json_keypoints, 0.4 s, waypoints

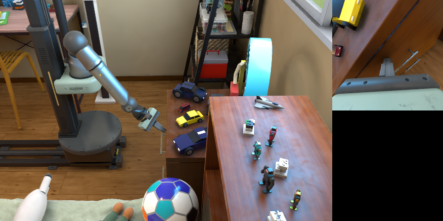R 501 -381 77, 70 -1 -71, -51 -70 -50, 0. Camera 543 -1525 1065, -2 80 -60, 100 0 -3
{"arm": {"points": [416.8, -380.0, 163.0, 506.1, -374.2, 82.4, 495.9, -388.2, 72.5]}}

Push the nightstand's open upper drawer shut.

{"arm": {"points": [389.8, -384.3, 166.9, 489.6, -365.0, 95.9, 456.5, -408.7, 65.2]}}
